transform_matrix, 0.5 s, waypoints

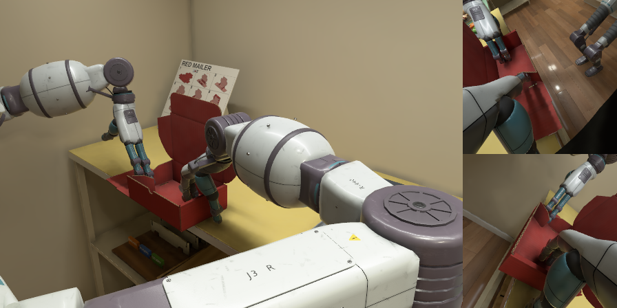R 687 114 876, 10 -5 -99, 12 99 -4, 87, tips 21 4 154, 30 112 154, 6 111 155. L 652 444 917, -11 40 -91, -1 92 40, 119, tips 13 37 139, 37 -180 116, 6 -193 122. Base. Camera 141 -510 1377, 66 64 -40, 70 -72 0
right matrix: -0.988 0.118 0.095 0.687 0.113 0.992 -0.054 0.114 -0.101 -0.043 -0.994 0.876; gripper: 0.087; thumb: 0.021 0.004 0.154; index: 0.030 0.112 0.154; middle: 0.006 0.111 0.155
left matrix: -0.994 -0.009 -0.107 0.652 -0.051 0.916 0.397 0.444 0.095 0.401 -0.911 0.917; gripper: 0.119; thumb: 0.013 0.037 0.139; index: 0.037 -0.180 0.116; middle: 0.006 -0.193 0.122
base: 0.000 0.000 0.000

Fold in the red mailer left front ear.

right matrix: -0.989 0.114 0.092 0.687 0.105 0.990 -0.094 0.115 -0.102 -0.084 -0.991 0.864; gripper: 0.091; index: 0.032 0.121 0.154; middle: 0.006 0.111 0.154
left matrix: -0.997 0.015 0.074 0.649 0.043 0.916 0.398 0.401 -0.061 0.400 -0.915 0.909; index: 0.040 -0.173 0.124; middle: 0.006 -0.194 0.121
